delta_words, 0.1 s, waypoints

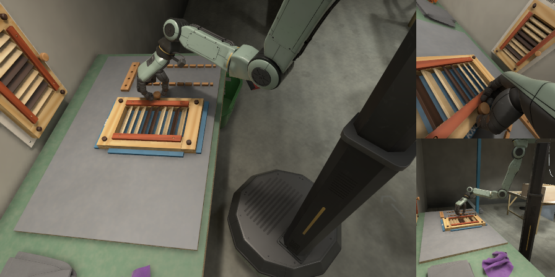R -267 669 710, -3 100 0, -97 -3 -25, 33, tips 19 30 148, 31 82 150, 8 82 150, -13 48 79. Base. Camera 746, -8 81 58, 100 10 0

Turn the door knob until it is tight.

R away 1 ccw 37 close 1t500499500i500499500m500500500r500500499 B500500500
